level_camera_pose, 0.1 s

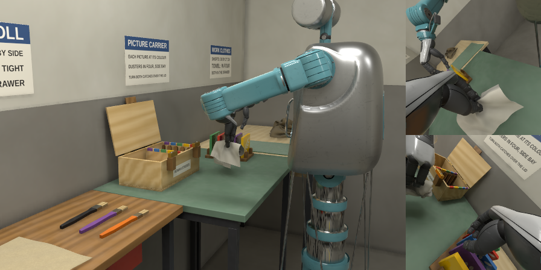R 170 295 1823, -7 100 1, -99 -7 9, 17, tips 15 31 125, 21 63 125, 4 62 126. L 113 335 1608, 0 100 0, -52 -1 -85, 1, tips 15 -36 126, 21 -51 126, 6 -51 126. Base. Camera 465, 0 18 98, 100 -1 0
R542574706493600501401493509017t500500500i500500500m500500500 L528584652500600500448499415001t500500500i500500500m500500500 B500500500

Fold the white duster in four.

Rt500501499 L527582651500600500466500406000t504463482i497523489m499511494
